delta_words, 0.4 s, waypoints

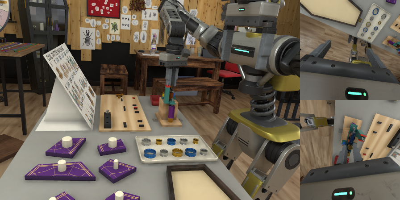R 101 224 954, 0 100 0, -81 0 -59, 18. L 217 64 564, 0 100 0, -35 0 94, 110. Base. Camera 383, 2 30 95, 100 -7 0

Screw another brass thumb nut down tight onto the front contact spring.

R up 3 ccw 6 L right 0 B500500500
